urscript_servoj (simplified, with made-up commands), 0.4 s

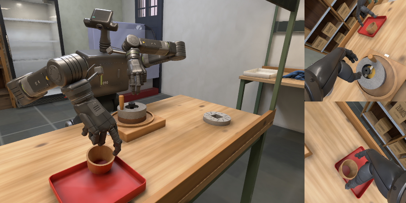R joints 93 48 -61 64 85 -89 -6, 607 -357 111, -30 1 -95, 88 39 -27, 96, tips 15 -12 123, 24 102 125, 6 105 125, -9 40 66, -21 39 60. L joints 116 13 -80 113 73 -87 76, 418 -79 181, 0 0 -100, -91 42 0, 40, tips 15 -19 124, 24 -74 125, 6 -75 126, -10 -40 66, -21 -39 59. Torso joints 178. Base. Camera 1059 -586 394, -68 66 -31, 70 72 1
right: servoj([1.6230, 0.8371, -1.0595, 1.1204, 1.4768, -1.5574, -0.1085])
right: rq_move(0)
right: set_thumb([0.015, -0.012, 0.123])
right: set_index([0.024, 0.102, 0.125])
right: set_middle([0.006, 0.105, 0.125])
right: set_ring([-0.009, 0.040, 0.066])
right: set_little([-0.021, 0.039, 0.060])
left: servoj([2.0192, 0.2270, -1.4037, 1.9665, 1.2760, -1.5176, 1.3272])
left: rq_move(148)
left: set_thumb([0.015, -0.019, 0.124])
left: set_index([0.024, -0.074, 0.125])
left: set_middle([0.006, -0.075, 0.126])
left: set_ring([-0.010, -0.040, 0.066])
left: set_little([-0.021, -0.039, 0.059])
set_torso([0.178])
set_base([0.000, 0.000, 0.0000])

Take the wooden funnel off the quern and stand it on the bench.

right: servoj([1.5922, 0.8371, -1.0623, 1.1205, 1.4617, -1.5228, -0.1126])
right: set_index([0.024, 0.105, 0.125])
right: set_middle([0.006, 0.105, 0.126])
left: set_middle([0.006, -0.074, 0.125])
set_base([0.000, 0.000, 0.0001])
